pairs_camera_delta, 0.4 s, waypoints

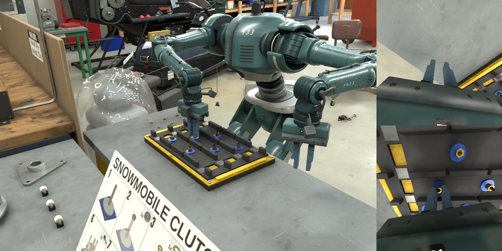R 21 28 1263, 5 91 40, 70 26 -67, 12. L 306 104 930, 4 92 39, -89 -14 43, 21. Base. Camera 585, -5 -91 -40

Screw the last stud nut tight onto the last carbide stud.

R: position x=-1 y=+0 z=+4 rotation rx=+2.5 ry=+48.6 rz=+21.3 grip=-12 | L: position x=+0 y=+0 z=+0
